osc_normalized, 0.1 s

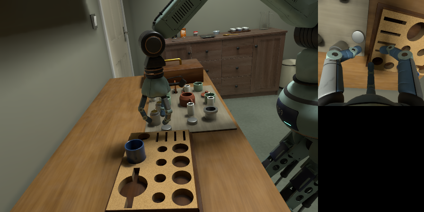R 550 110 87, 2 1 -100, 40 92 2, 49, tips 0 -34 146, 28 16 145, -28 16 146. Base. Camera 520 782 437, 3 -91 -41, -99 1 -11

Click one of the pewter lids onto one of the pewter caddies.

[-0.038, -0.075, -0.062, 0.000, 0.000, 0.000, 0.24, 0.000, 0.000, 0.000, 0.000, 0.000, 0.000, 0.000, 0.000, 0.000, 0.000, 0.000, 0.000]
